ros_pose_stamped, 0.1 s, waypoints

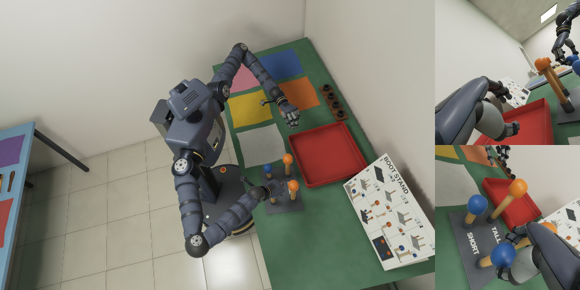R 428 -150 155, -1 -1 -100, 51 86 -1, 40, tips 14 18 124, 24 74 125, 6 72 125, -10 43 56, -22 42 51. L 444 242 156, 44 -64 -63, -48 43 -77, 44, tips 15 -17 124, 23 -76 125, 6 -77 125, -10 -40 66, -22 -39 59. Base. Camera 599 -632 1489, -33 43 -84, 93 31 -21
right_pose: {position: {x: 0.4276, y: -0.1500, z: 0.1554}, orientation: {x: -0.267, y: -0.964, z: 0.003, w: 0.002}}
right_gripper: {position: 0.0398}
right_thumb: {thumb_x: 0.0144, thumb_y: 0.0181, thumb_z: 0.1244}
right_index: {index_x: 0.0237, index_y: 0.0738, index_z: 0.1252}
right_middle: {middle_x: 0.0060, middle_y: 0.0719, middle_z: 0.1251}
right_ring: {ring_x: -0.0099, ring_y: 0.0429, ring_z: 0.0559}
right_little: {little_x: -0.0216, little_y: 0.0415, little_z: 0.0506}
left_pose: {position: {x: 0.4435, y: 0.2416, z: 0.1564}, orientation: {x: -0.333, y: 0.839, z: -0.419, w: 0.094}}
left_gripper: {position: 0.0441}
left_thumb: {thumb_x: 0.0152, thumb_y: -0.0170, thumb_z: 0.1241}
left_index: {index_x: 0.0234, index_y: -0.0757, index_z: 0.1250}
left_middle: {middle_x: 0.0060, middle_y: -0.0766, middle_z: 0.1252}
left_ring: {ring_x: -0.0097, ring_y: -0.0400, ring_z: 0.0656}
left_little: {little_x: -0.0216, little_y: -0.0387, little_z: 0.0594}
base: {forward: 0.0000, left: 0.0000, turn_left: 0.000}

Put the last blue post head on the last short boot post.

right_pose: {position: {x: 0.4270, y: -0.1506, z: 0.1503}, orientation: {x: -0.269, y: -0.963, z: 0.003, w: 0.002}}
right_gripper: {position: 0.0254}
right_thumb: {thumb_x: 0.0158, thumb_y: 0.0352, thumb_z: 0.1204}
right_index: {index_x: 0.0226, index_y: 0.0640, index_z: 0.1234}
right_middle: {middle_x: 0.0065, middle_y: 0.0653, middle_z: 0.1226}
right_ring: {ring_x: -0.0102, ring_y: 0.0423, ring_z: 0.0562}
right_little: {little_x: -0.0210, little_y: 0.0410, little_z: 0.0515}
left_pose: {position: {x: 0.4436, y: 0.2414, z: 0.1566}, orientation: {x: -0.333, y: 0.840, z: -0.418, w: 0.092}}
left_gripper: {position: 0.0449}
left_thumb: {thumb_x: 0.0153, thumb_y: -0.0170, thumb_z: 0.1241}
left_index: {index_x: 0.0243, index_y: -0.0756, index_z: 0.1249}
left_middle: {middle_x: 0.0059, middle_y: -0.0768, middle_z: 0.1252}
left_ring: {ring_x: -0.0098, ring_y: -0.0400, ring_z: 0.0647}
left_little: {little_x: -0.0214, little_y: -0.0387, little_z: 0.0595}
